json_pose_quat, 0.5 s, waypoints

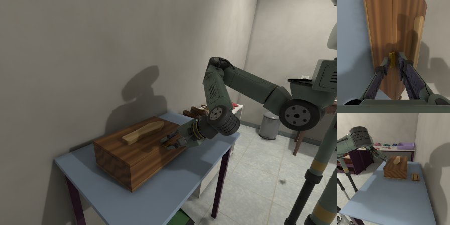R 595 274 122, 79 3 -62, 62 2 79, 22. Base. Camera 263 697 456, 58 -73 -36, -77 -63 3
{"arm": {"position": [0.595, 0.274, 0.122], "rotation": [0.303, 0.627, 0.645, 0.315], "gripper": 0.022}, "base": [0.000, 0.000, 0.000]}

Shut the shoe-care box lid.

{"arm": {"position": [0.555, 0.272, 0.178], "gripper": 0.073}}
